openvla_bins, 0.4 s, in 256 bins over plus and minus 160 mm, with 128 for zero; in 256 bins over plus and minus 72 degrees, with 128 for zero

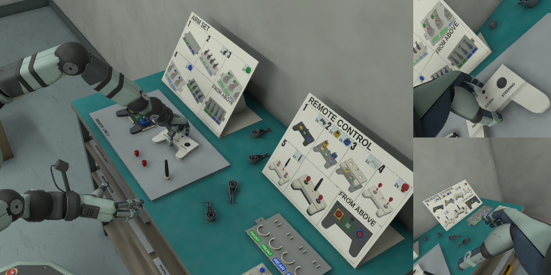R -198 133 1113, 42 -23 88, 85 44 -29, 81, tips 13 -10 103, 18 89 104, 3 90 105, -11 90 102. L -94 2 1619, -2 75 66, -68 47 -56, 43, tips 13 -2 105, 13 -77 106, 6 -37 62, -8 -34 55. Base. Camera 1099, 0 -75 -66

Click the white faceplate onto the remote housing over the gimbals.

128 128 128 128 128 128 255 128 128 128 128 128 128 128 128 128 128 128 128 128 129 129 128 128 128 116 128 125 128 128 132 128 128 128 128 128 128 128 128 128 128
